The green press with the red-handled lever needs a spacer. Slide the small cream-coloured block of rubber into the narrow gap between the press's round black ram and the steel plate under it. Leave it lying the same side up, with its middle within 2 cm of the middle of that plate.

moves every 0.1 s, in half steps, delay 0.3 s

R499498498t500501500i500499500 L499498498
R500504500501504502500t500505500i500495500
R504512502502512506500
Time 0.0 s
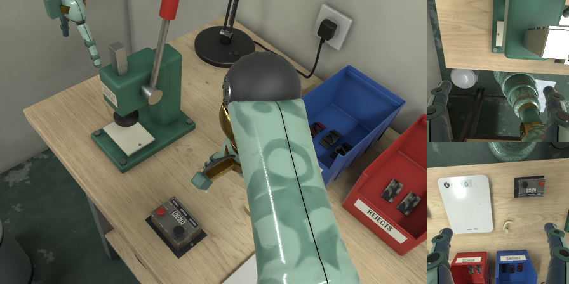C551 R514599310500600500432500573083t500451596i500549597e515567248 L453602378500600500568500426083t500550596i500451597e390570375

R509520506502520511500t500505500i500496500
R513524508504526514500t500503500i500498500
R514528510504530517500t500512502i500481502
R515532509505532518500t500501500i500498500
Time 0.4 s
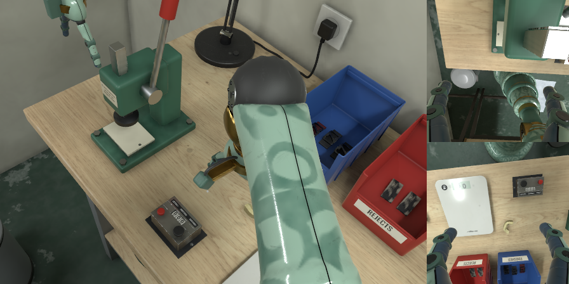C551 R515602311496600501438497579077t500456597i500544597e516569248 L453602378500600500568500426083t500550596i500451597e390570375

R515534512505532518500t500515501i500476500
R515532512505532518500t500496498i500507498
R514532510505532518500
R515532509505534518500
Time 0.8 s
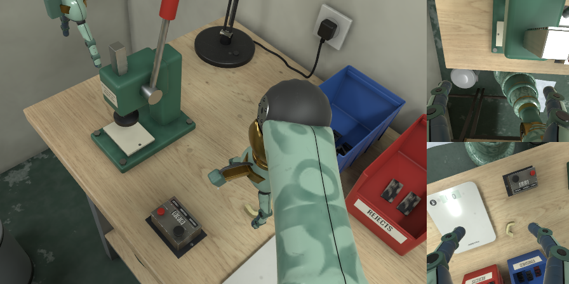C551 R518609314484598506459487590059t500463598i500533599e517573248 L453602378500600500568500426083t500550596i500451597e390570375

R517534511505534518500
R515534512505532518500e503514505
R515534512505532518500e503516505
R515532512505534518500
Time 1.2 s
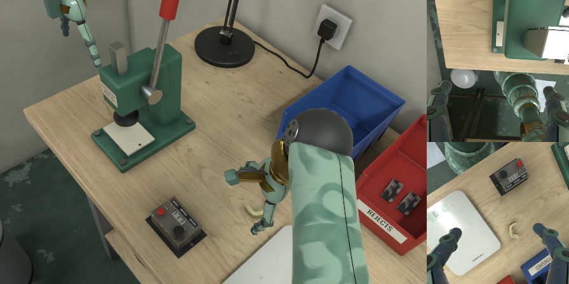C551 R521616317473595515485480597070t500459596i500540597e519578248 L453602378500600500568500426083t500550596i500451597e390570375

R514532510505534518500
R514532510505534518500
R514534510504534517500
R514534510504532517500
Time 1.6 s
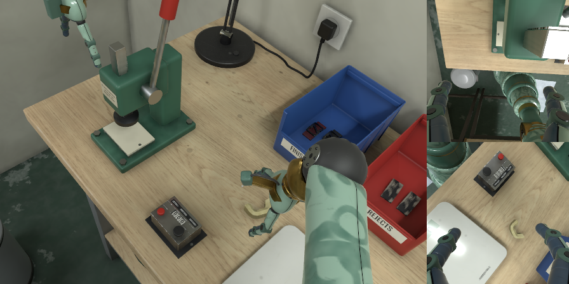C551 R525623320465590526512477597071t500459596i500541597e520582248 L453602378500600500568500426083t500550596i500451597e390570375

R517532511505532518500
R515532512505534518500
R514534510505534518500
R514534510505532518500
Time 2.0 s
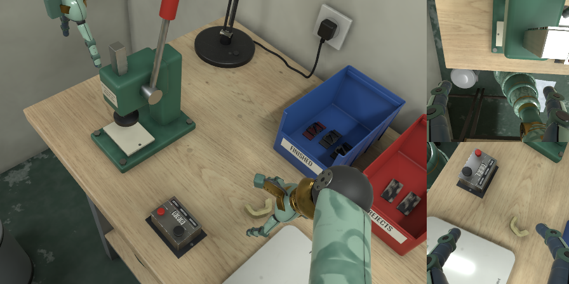C551 R528631323461584537538478590071t500459596i500541597e520588248 L453602378500600500568500426083t500550596i500451597e390570375

R514532510505532518500
R512532511505534518500e501516509
R512532511505534518500e500518507
R512534511505532516500
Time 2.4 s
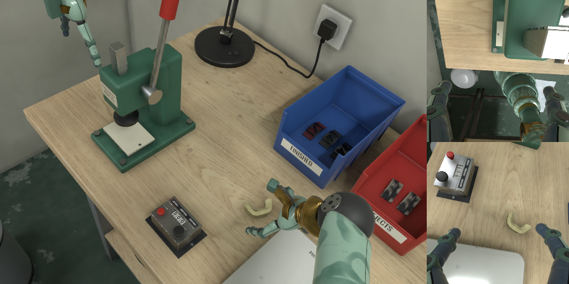C551 R532638325460577550561482577071t500459596i500541597e520593248 L453602378500600500568500426083t500550596i500451597e390570375

R514534510504532517500
R515532512505534518500
R512530511505532518500
R511528510505528516500
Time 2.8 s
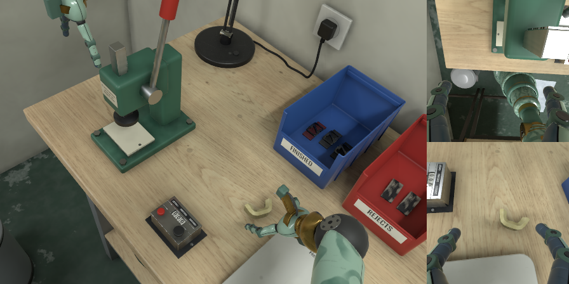C551 R535645328464570562580489559071t500459596i500541597e520598248 L453602378500600500568500426083t500550596i500451597e390570375

R509522506503524512500
R506518506501520509500
R502510503502512506500
hold
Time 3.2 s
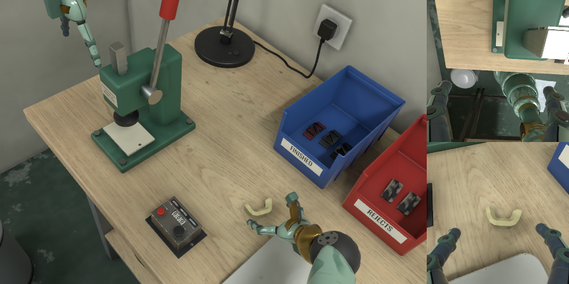C551 R538651331470564571592498540071t500459596i500541597e520603249 L453602378500600500568500426083t500550596i500451597e390570375

hold
hold
hold
hold
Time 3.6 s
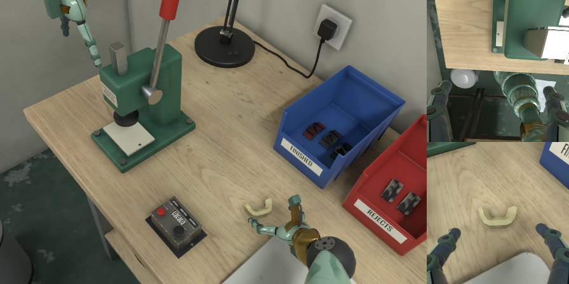C551 R539653332473563573594500535071t500459596i500541597e520604249 L453602378500600500568500426083t500550596i500451597e390570375

R496496498
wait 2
R496500501i500498500
R493514512500504500500t500502500
R489528524500508500500
R486534530500508500500
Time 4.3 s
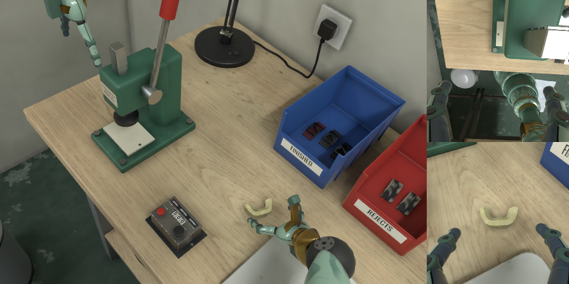C551 R538653332473563573594500535071t500459596i500541597e520604249 L453602378500600500568500426083t500550596i500451597e390570375

R486534530502506499500
R489530527e491532530
R491522523e490532528
R493512512e493520519
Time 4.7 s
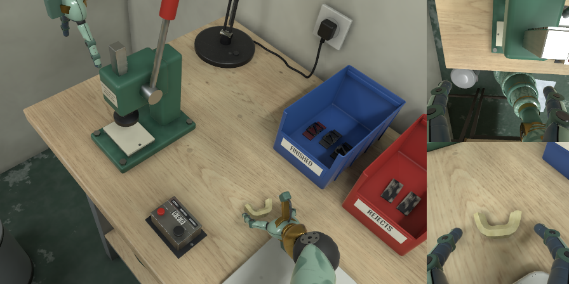C551 R536660338476563574595500531068t500461596i500539597e519608254 L453602378500600500568500426083t500550596i500451597e390570375

Re497508507
hold
R499498498t500505500i500495500
hold
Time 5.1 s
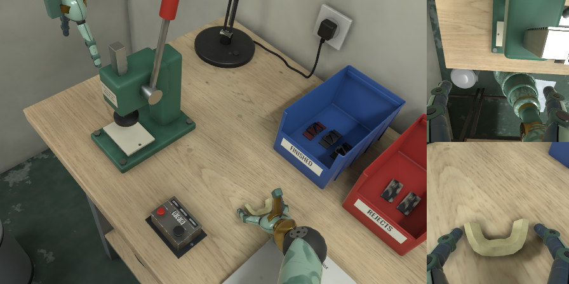C551 R535663341477563574595500530068t500461596i500539597e518612257 L453602378500600500568500426083t500550596i500451597e390570375

Ri500495500
Ri500495500
Rt500501500i500494500
Rt500502500i500495500
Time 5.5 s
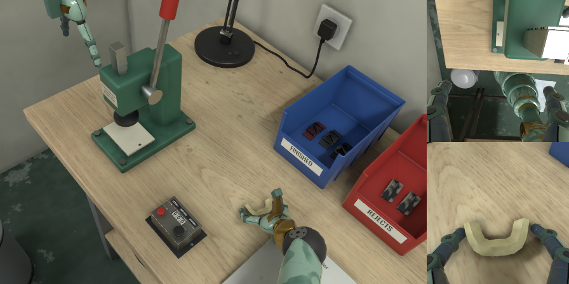C551 R535663341477563574595500530058t500465596i500534597e518612257 L453602378500600500568500426083t500550596i500451597e390570375

Rt500503500i500495500
Rt500504500i500495500
Rt500501501i500496500
Rt500503501i500494500
Rt500504501i500493500
Rt500505500
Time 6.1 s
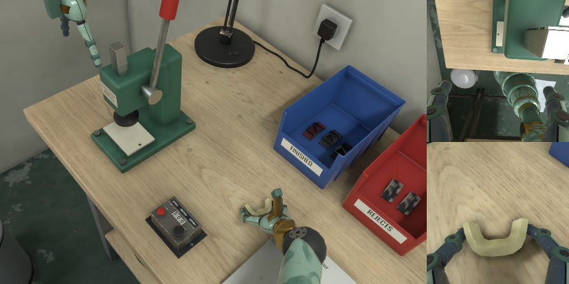C551 R535663341477563574595500530052t500467596i500530597e518612257 L453602378500600500568500426083t500550596i500451597e390570375

hold
hold
R497474499
R491454501
R462454515504492502500
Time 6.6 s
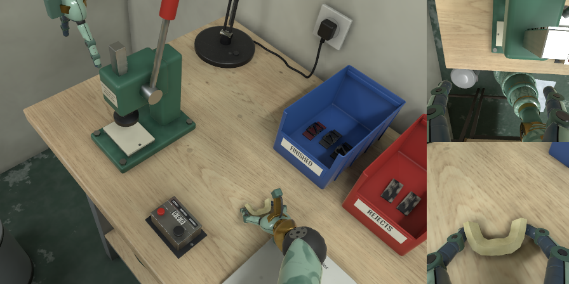C551 R535663341477563574595500530050t500468597i500528597e518612257 L453602378500600500568500426083t500550596i500451597e390570375

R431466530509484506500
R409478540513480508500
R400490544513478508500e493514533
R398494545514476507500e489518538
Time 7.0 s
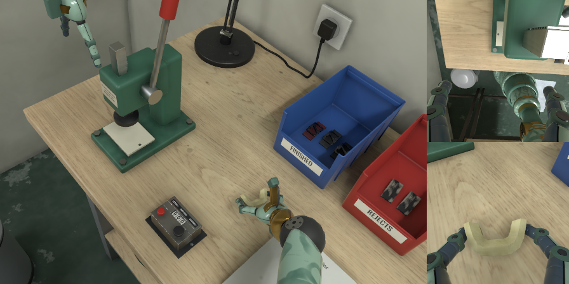C551 R528655345471560575593501536049t500468597i500528597e519608256 L453602378500600500568500426083t500550596i500451597e390570375

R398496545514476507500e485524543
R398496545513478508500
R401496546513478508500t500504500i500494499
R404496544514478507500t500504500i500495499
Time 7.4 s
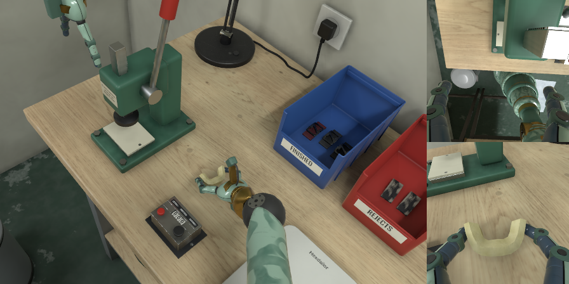C551 R506654354455550574586502551047t500469597i500527597e517612263 L453602378500600500568500426083t500550596i500451597e390570375

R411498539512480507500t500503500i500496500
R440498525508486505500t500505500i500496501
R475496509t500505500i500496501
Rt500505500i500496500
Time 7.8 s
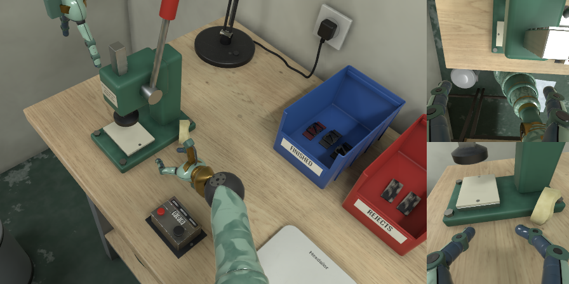C551 R486653364441541570577501564035t500474596i500520596e511618273 L453602378500600500568500426083t500550596i500451597e390570375

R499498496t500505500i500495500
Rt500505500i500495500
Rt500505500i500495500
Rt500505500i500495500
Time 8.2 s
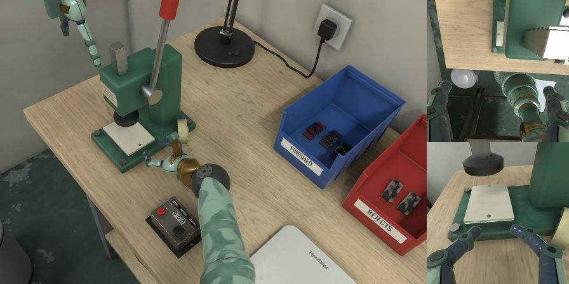C551 R483653366439539569575501566025t500480597i500516597e510619274 L453602378500600500568500426083t500550596i500451597e390570375

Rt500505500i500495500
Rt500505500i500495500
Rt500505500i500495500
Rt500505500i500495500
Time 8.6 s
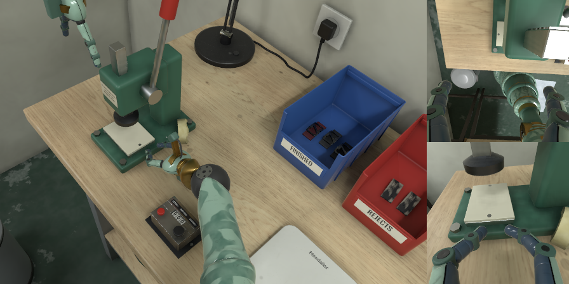C551 R483653365439539569575501566013t500486597i500510597e510619274 L452602378500600500568500426083t500550596i500451597e390570375

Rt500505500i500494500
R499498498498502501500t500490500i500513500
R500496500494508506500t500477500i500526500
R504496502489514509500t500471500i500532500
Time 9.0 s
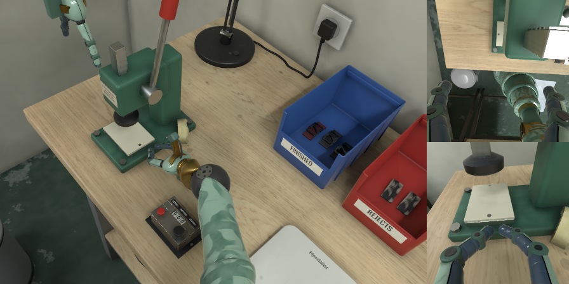C551 R483653365439539569575501566001t500492597i500504597e510619274 L452602378500600500568500426083t500550596i500451597e390570375

R507498503484520513500
R508498505481524515500i500513499
R509496506480526518500
R507496507479526519500
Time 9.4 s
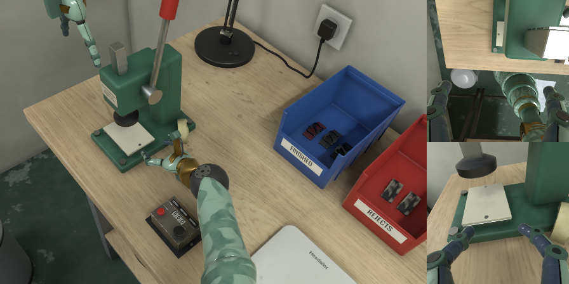C551 R484653366443541571581510558056t500465597i500532598e511617275 L453602378500600500568500426083t500550596i500451597e390570375

R506496506479526519500
R508496505478526517500
R509496506478526517500
R507496507479526519500
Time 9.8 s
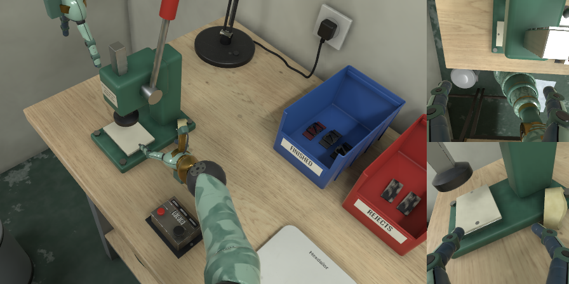C551 R486653368451545575587529539065t500462597i500537597e512612276 L453602378500600500568500426083t500550596i500451597e390570375

R507496507480526518500e497474517
R506496506480526518500e496474519
R506496506478526517500e494468523
R509496506478528517500e492468524
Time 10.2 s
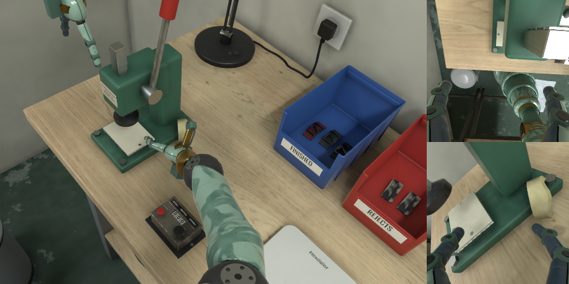C551 R488652370459552576588546516065t500462597i500537597e512605280 L453602378500600500568500426083t500550596i500451597e390570375

R509496506479528519500e489472524
R509496506479526519500e488474522
R507496507479526519500e486476523
R507498507479526519500e485480524
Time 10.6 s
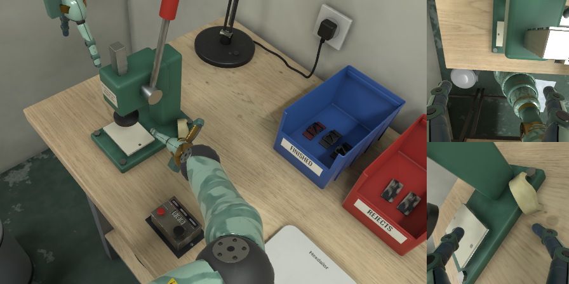C551 R490652372467559574581557491065t500462597i500537597e511597284 L452602378500600500568500426083t500550596i500451597e390570375

R509496506478526517500e485484522
R508496505478526517500e485488522
R508496505479528519500e488494518
R507496507479528519500e486498519
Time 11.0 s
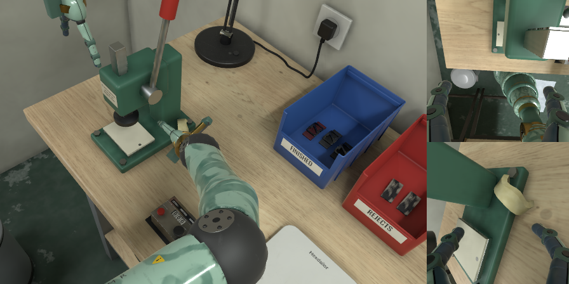C551 R492652374472566570569564466065t500462597i500537597e508592289 L452602378500600500568500426083t500550596i500451597e390570375

R507496507479526519500e486502519
R509496506479526519500e485500517
R509496506478526517500e485506517
R509496506478526517500e485512517
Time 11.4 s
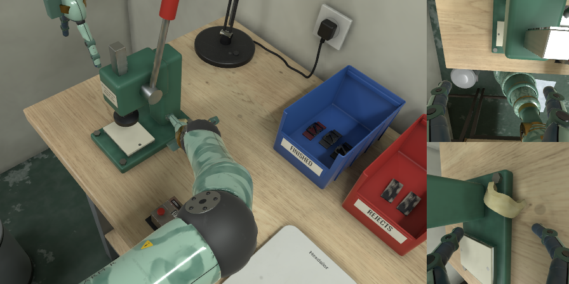C551 R494652376476574563551565444065t500462597i500537597e505590293 L452602378500600500568500426083t500550596i500451597e390570375

R508498505479526519500e485514517
R508498505480526518500
R506496506481524515500
R505496504484520513500
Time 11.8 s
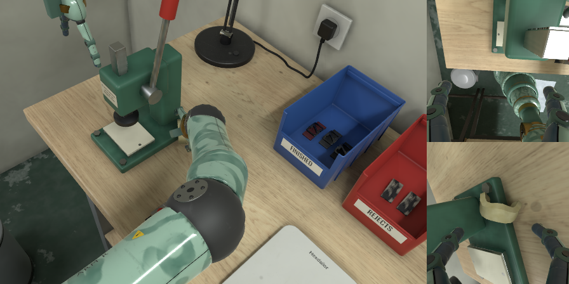C551 R496652378477580555530560425065t500462597i500537597e503591296 L452602378500600500568500426083t500550596i500451597e390570375

R506498501488516510500
R502498499493510507500
R501496497
hold
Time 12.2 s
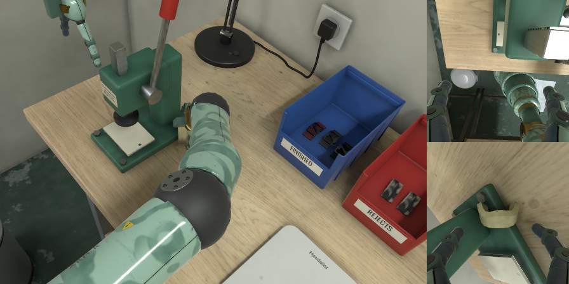C551 R497652379477584549512552415065t500462597i500537597e499592299 L452602378500600500568500426083t500550596i500451597e390570375

R499498496500500500500
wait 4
R501498494
hold
hold
hold
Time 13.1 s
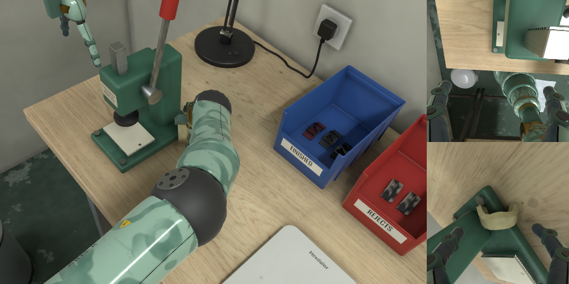C551 R497652380477585548510551414065t500462597i500537597e499592300 L452602378500600500568500426083t500550596i500451597e390570375

R495510503497500499500t500502500i500497500
R493522512496500498500t500504500i500495500
R493524512496500498500t500502500i500498500
R494520509t500504500i500496500
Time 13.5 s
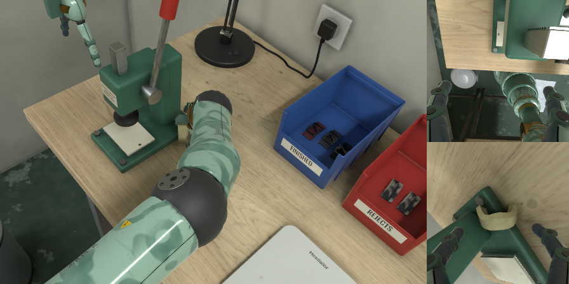C551 R498653380477585547510550414064t500462597i500537597e498593301 L452602378500600500568500426083t500550596i500451597e390570375

R493516504t500501500
R495514503500500500500t500502500i500495500
R495512503t500499500i500498500
R494512502t500503500i500495500
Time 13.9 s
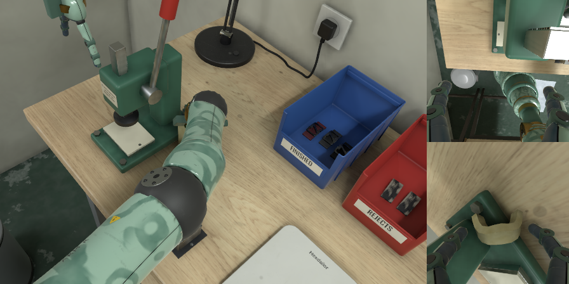C551 R496658383478586546510548413056t500466597i500533597e493599304 L452602378500600500568500426083t500550596i500451597e390570375

Rt500500499i500502500
Ri500503500
Ri500505500
Rt500503500i500498500
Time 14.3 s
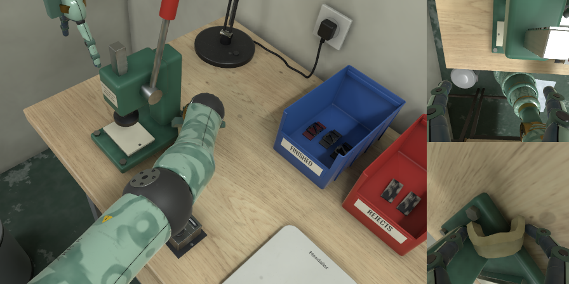C551 R496660384478586545510548413052t500467597i500529597e489603306 L452602378500600500568500426083t500550596i500451597e390570375

Rt500505501i500494500
hold
Rt500505500i500494499
Ri500494500
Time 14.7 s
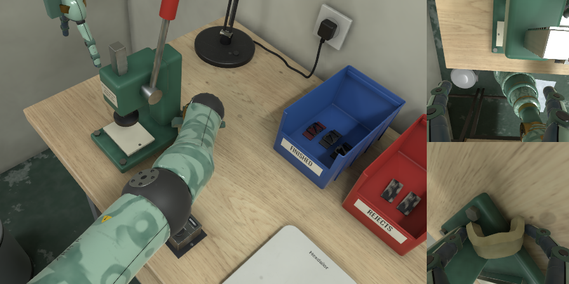C551 R496660384478586545510548413051t500467596i500529597e489603306 L452602378500600500568500426083t500550596i500451597e390570375

hold
hold
hold
hold
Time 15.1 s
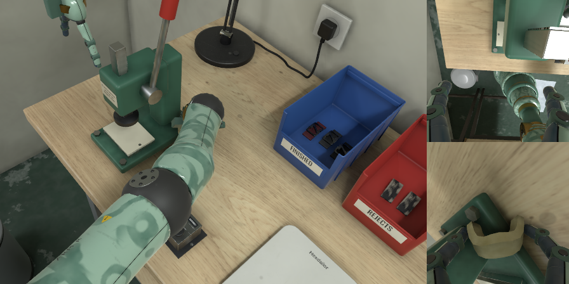C551 R496660384478586545510548413049t500468596i500528597e489603306 L452602378500600500568500426083t500550596i500451597e390570375

hold
hold
R502484484502498499500
R505472475503496498500
R506474472510490493500
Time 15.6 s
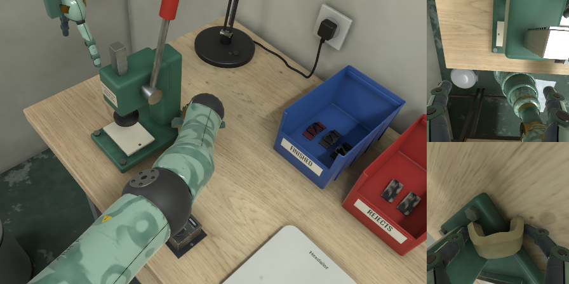C551 R496660384478586545510548413049t500468596i500528597e489603306 L452602378500600500568500426083t500550596i500451597e390570375

R501482476515484490500
R496488479519480485500
R494492480523476485500
R492494481525474484500
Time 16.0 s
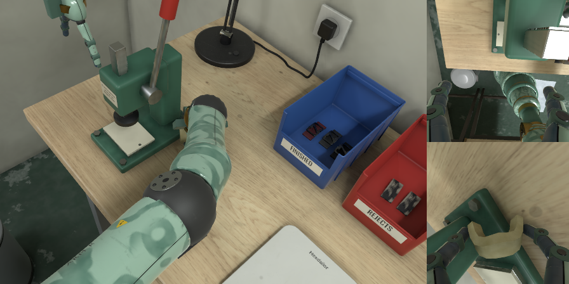C551 R497656380478584549519553417048t500468596i500528597e498596300 L453602378500600500568500426083t500550596i500451597e390570375

R493496483525474484500
R492496484525474484500
R492496484525476484500
R492496484524476482500
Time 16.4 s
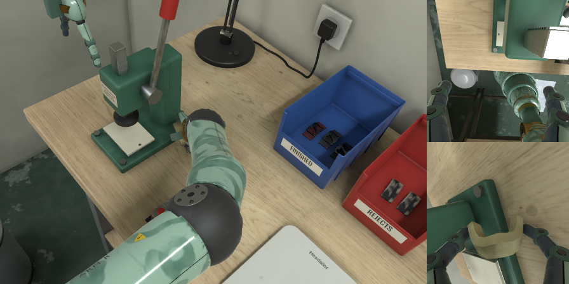C551 R495655377478577559539563433048t500468596i500527597e504594294 L452602378500600500568500426083t500550596i500451597e390570375

R492496484524474482500
R492496484525474484500
R490498485523474485500
R490498485523476485500
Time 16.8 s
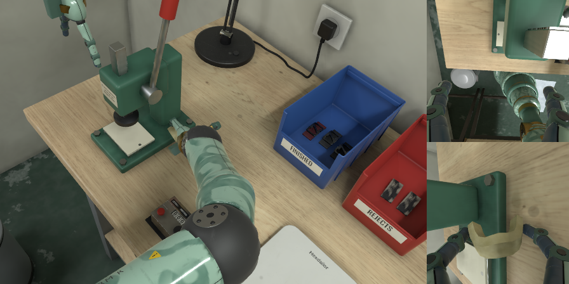C551 R494654375476569568559566454048t500468596i500527597e508595289 L452602378500600500568500426083t500550596i500451597e390570375

R490496485525476484500
R488496486525474484500t500504500i500494499
R490498488524474482500
R490498488525476484500
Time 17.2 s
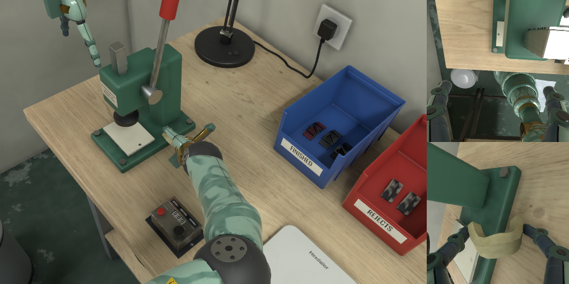C551 R492654372470559575573565478048t500469596i500527597e512602282 L452602378500600500568500426083t500550596i500451597e390570375

R488498489525474484500
R488498489525474484500
R486496490525474484500
R486496490524476482500
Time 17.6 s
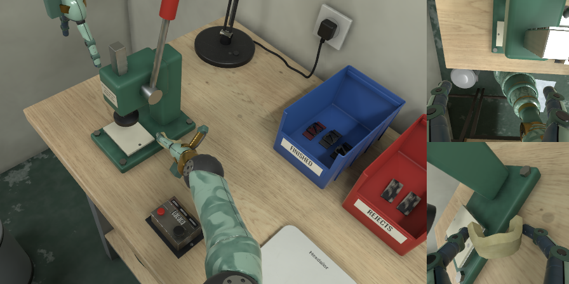C551 R490654370462550578582557504047t500468596i500527597e512613276 L452602378500600500568500426083t500550596i500451597e390570375

R487498492524476482500
R486498493525474484500
R486498493525474484500
R486498493524474482500
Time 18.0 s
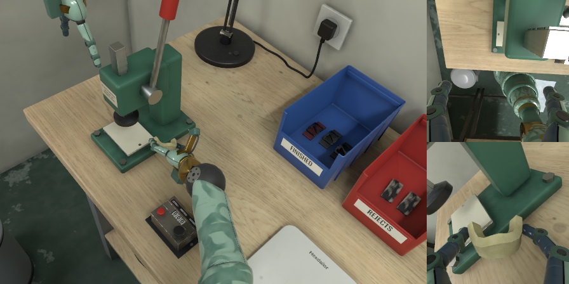C551 R487653369454541578586543528047t500468596i500527597e509623273 L452602378500600500568500426083t500550596i500451597e390570375

R486496493525474484500
R486496493525474484500
R486498493522476483500
R486498493522476483500
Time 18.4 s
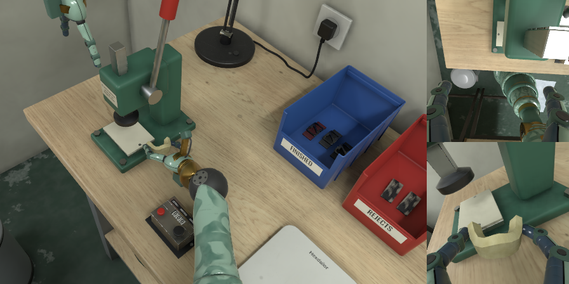C551 R484653368443534575582525551047t500468596i500527597e506629273 L453602378500600500568500426083t500550596i500451597e390570375

R488498493522478486500
R490498495517482489500
R492498495512488492500
hold
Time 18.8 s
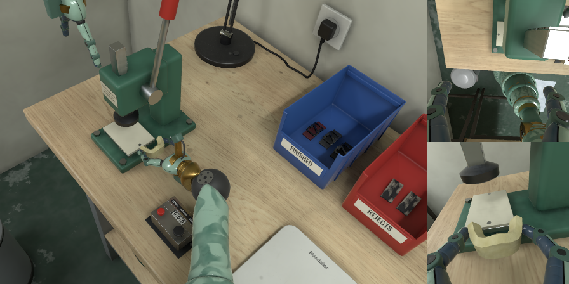C551 R481653367434529570574506567047t500468596i500527597e503632274 L452602378500600500568500426083t500550596i500451597e390570375

R498498497502498499500
hold
R501496497
R500498500
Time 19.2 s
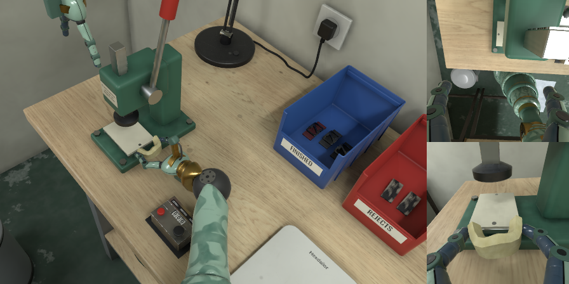C551 R480653366431528567570500572047t500468596i500527597e502633275 L452602378500600500568500426083t500550596i500451597e390570375

R491502508
R482506519
R478506524
R475504524e485494531
R475500521
